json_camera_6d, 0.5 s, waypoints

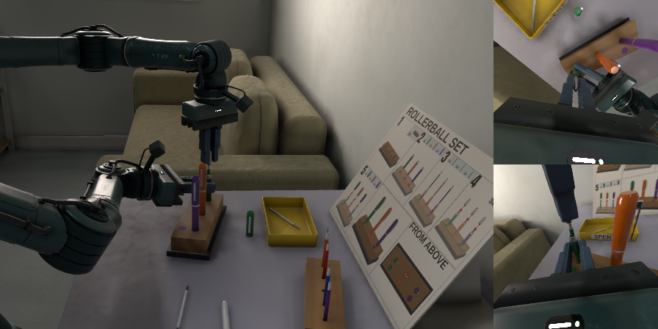R -85 45 1087, 87 5 48, 44 35 -83, 15. L -79 -17 1061, -5 92 39, -75 22 -62, 11. Base. Camera 548, 5 -92 -39
{"right": {"position": [-0.085, 0.045, 1.087], "rotation": [0.208, -0.936, -0.285, 0.438, 0.350, -0.828], "gripper": 0.015}, "left": {"position": [-0.079, -0.017, 1.061], "rotation": [0.656, 0.327, -0.680, -0.753, 0.221, -0.620], "gripper": 0.011}, "base": [0.000, 0.000, 0.000]}

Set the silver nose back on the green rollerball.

{"right": {"position": [-0.085, 0.045, 1.087], "rotation": [0.208, -0.936, -0.284, 0.438, 0.349, -0.828], "gripper": 0.000}, "left": {"position": [-0.078, -0.012, 1.064], "rotation": [0.656, 0.326, -0.681, -0.753, 0.222, -0.619], "gripper": 0.000}, "base": [0.000, 0.000, 0.000]}
